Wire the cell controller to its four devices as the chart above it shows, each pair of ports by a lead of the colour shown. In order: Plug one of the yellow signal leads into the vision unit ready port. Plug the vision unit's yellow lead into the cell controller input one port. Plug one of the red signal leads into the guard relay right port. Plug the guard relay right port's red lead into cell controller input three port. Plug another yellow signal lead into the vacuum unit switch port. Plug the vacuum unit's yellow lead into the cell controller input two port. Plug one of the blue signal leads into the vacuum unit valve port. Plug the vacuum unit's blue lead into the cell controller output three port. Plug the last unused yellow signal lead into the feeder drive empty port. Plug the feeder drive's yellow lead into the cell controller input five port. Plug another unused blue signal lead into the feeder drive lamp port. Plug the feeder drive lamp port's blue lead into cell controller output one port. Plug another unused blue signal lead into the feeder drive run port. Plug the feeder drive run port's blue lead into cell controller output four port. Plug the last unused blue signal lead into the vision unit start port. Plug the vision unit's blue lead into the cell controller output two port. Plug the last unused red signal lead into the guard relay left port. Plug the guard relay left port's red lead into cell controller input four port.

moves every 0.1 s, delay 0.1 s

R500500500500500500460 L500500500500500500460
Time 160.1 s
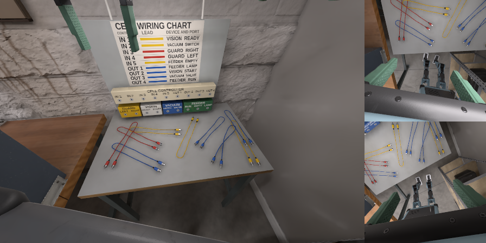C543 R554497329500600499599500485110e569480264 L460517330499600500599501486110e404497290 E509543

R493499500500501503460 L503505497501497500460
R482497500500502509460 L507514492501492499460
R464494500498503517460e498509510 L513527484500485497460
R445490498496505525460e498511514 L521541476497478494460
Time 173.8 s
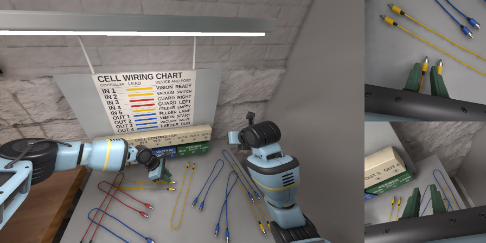C534 R560599356500574567600500500021e582616274 L486654339549587500499500400021e405566301 E500534

L504517500e507510501
L500509500
hold
hold
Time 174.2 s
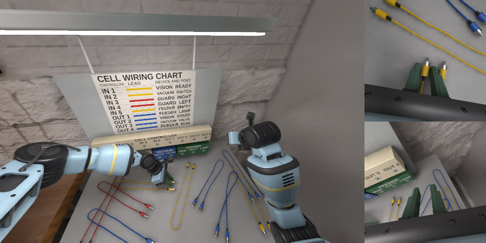C534 R560598356500574567600500500021e582616274 L487659338550587500499501400021e407569301 E500534

L501500500500500500479
hold
L500500500
hold
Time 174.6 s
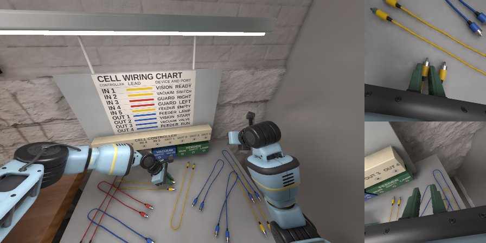C534 R560599356500574567600500500021e582616274 L487659339550587500499501400013e407569301 E500534

hold
hold
L499490500
L496480500500498500500
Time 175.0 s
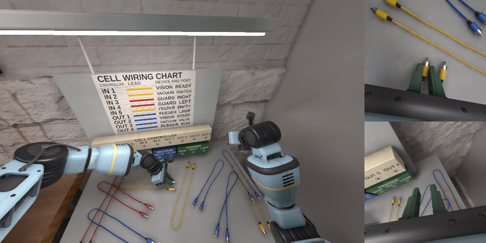C534 R560599356500574567600500500021e582616274 L487657338550587500499500400013e406568301 E500534

L483475503500488500500
L469477506500478500500e474468492
L467483507499474500500e477470492
L472492505499474500500e480485490
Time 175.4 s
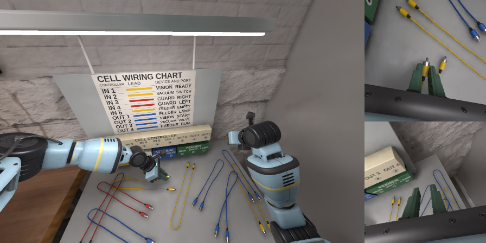C534 R560598356500574567600500500021e582616274 L477647341548587514526501403013e397556299 E500534

L477498504499473501500e478505486
L478496506500472501500e478512484
L478497506500471500500
L479497505500470500500
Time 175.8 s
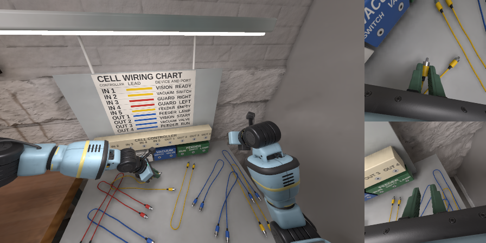C534 R560599356500574567600500500021e582616274 L467646343538587531562500422013e388559292 E500534

L479498504499470500500
L478498505500470500500
L478498504500470500500
L477497503500470500500
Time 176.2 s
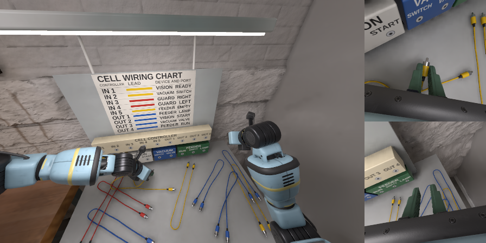C534 R560599356500574567600500500021e582616274 L457645344521587544590500457013e384565287 E500534

L475497503499470501500e497504497
L472497503499470501500e498501498
L467498508500471500500e497502496
L461501513500472500500e496502495
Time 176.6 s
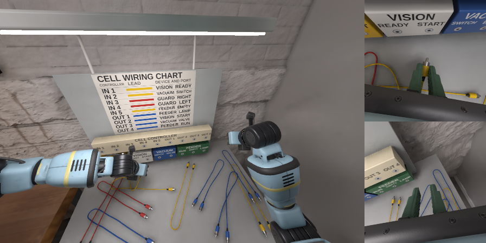C534 R560598356500574567600500500021e582616274 L445644346500587549600500500013e382566286 E500534

L467507517499480500500
L481511519500490500500
L493509514
L499503506
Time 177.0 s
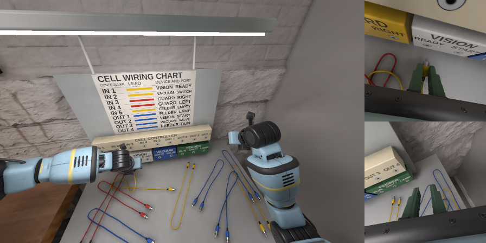C534 R560599356500574567600500500021e582616274 L435647353491588547598500519013e383568286 E500534

L500500501500500500500
hold
hold
hold
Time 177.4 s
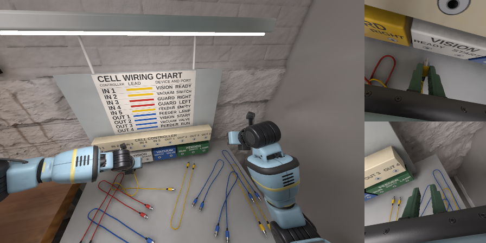C534 R560599356500574567600500500021e582616274 L435647354491588547598500519013e383568286 E500534

hold
hold
hold
hold
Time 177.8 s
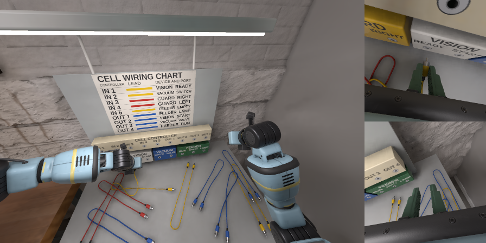C534 R560599356500574567600500500021e582616274 L435647353491588547598500519013e383568286 E500534

hold
hold
L497500507501500500500
L493500514502500500500
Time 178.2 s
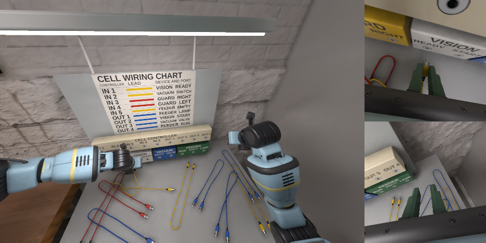C534 R560599356500574567600500500021e582616274 L435647355491587548598500519013e383568286 E500534

R500500500 L494500515
L496500513
L498500513
L498500513
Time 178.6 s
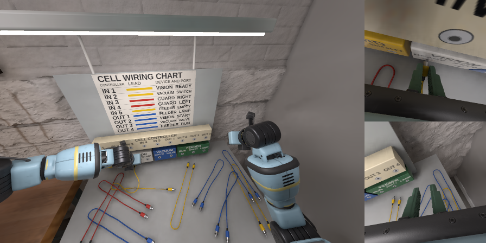C534 R560598356500574567600500500021e582616275 L433647360491587548598500519013e385568288 E500534

L498500512
hold
hold
hold
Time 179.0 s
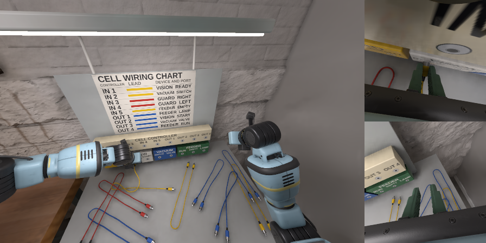C534 R560598356500574567600500500021e582616275 L433647361491587548598500519013e385568288 E500534

hold
hold
hold
hold
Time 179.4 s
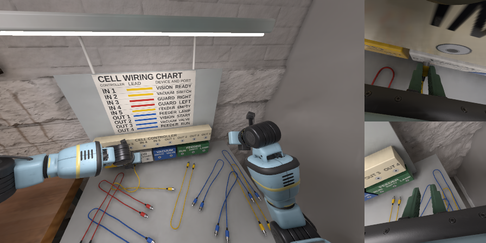C534 R560598356500574567600500500021e582616275 L433647361491588547598500519013e385568288 E500534

hold
hold
hold
hold
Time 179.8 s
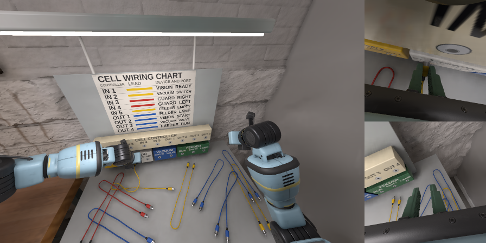C534 R560598356500574567600500500021e582616275 L433647361491588547598500519013e385568288 E500534

hold
L499500504501500500514
L501499499500500500500
L504492490e496493498
L509484481500502500500e492490496
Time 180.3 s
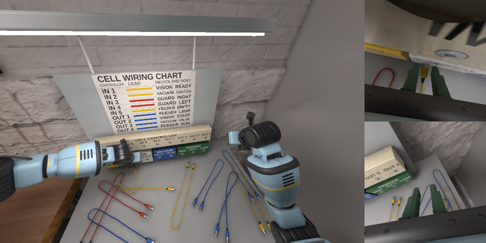C535 R560599356500574567600500500021e582616274 L433647360491588547598500520027e384567287 E500534

L523482476500511500500e493491497
L536488474499520500500e497494500
L539492479499526500500e500494501
L534496485499529500494e501494501
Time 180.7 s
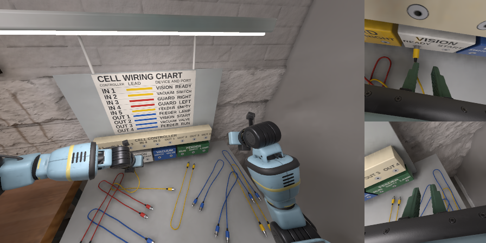C534 R560598356500574567600500500021e582616274 L444640350500588548600500499027e383564287 E500534

L529499487499531500500e500493502
L525500488499531500500e500493503
L523500489499530500500e501492503
L522498490499530500500
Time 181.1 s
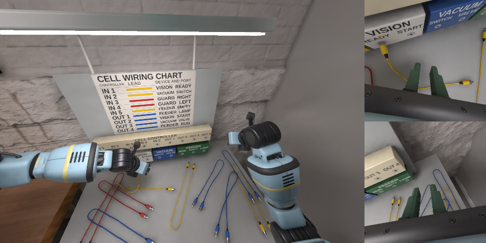C534 R560599356500574567600500500021e582616274 L456640344521589541589500455021e383560287 E500534

L521499490499530500500
L519500489499530501500
L520499488499531501500
L521499488499531501500
